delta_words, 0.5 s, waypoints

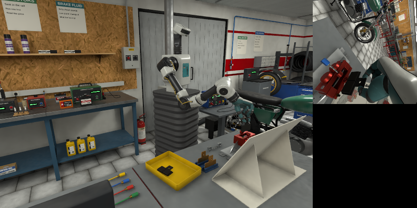R 491 344 917, 22 89 -41, 88 0 48, 10, tips 15 29 124, 15 65 125, 7 44 65, -10 41 57, -21 40 52. Base. Camera 533, -1 25 97, 100 3 0

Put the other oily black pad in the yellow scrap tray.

R left 102 up 4 near 56 tipnear 1 cw 18 close 10t501517495i502484495m500501498r499501499l500501499 B500500500
